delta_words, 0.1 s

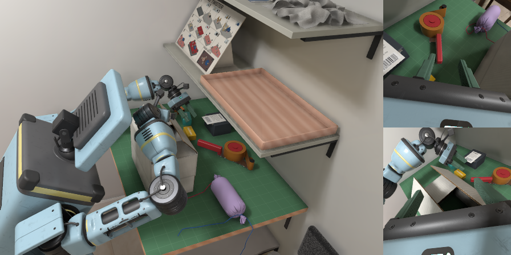R -73 716 1105, 18 47 86, 98 -1 -20, 110. L 60 875 1326, 63 61 -48, -61 0 -79, 50. Base. Camera 1861, 4 58 82, 100 -7 0

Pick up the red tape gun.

R down 1 away 2 cw 1 L right 37 down 37 near 16 ccw 6 B500500500
